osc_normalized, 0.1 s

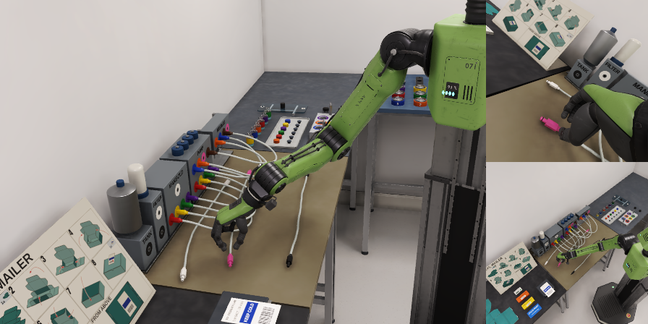R 508 -433 901, 9 -2 -100, 64 -76 7, 17, tips 16 32 123, 23 64 125, 6 64 125, -10 40 65. Base. Camera 1367 391 1720, -68 -60 -43, -64 77 -6

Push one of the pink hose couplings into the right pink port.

[0.007, 0.002, -0.050, 0.010, 0.015, 0.000, 0.50, 0.000, 0.000, 0.000, 0.000, 0.000, 0.000, 0.000, 0.000, 0.000, 0.000, 0.000, 0.000, 0.000, 0.000, 0.000]
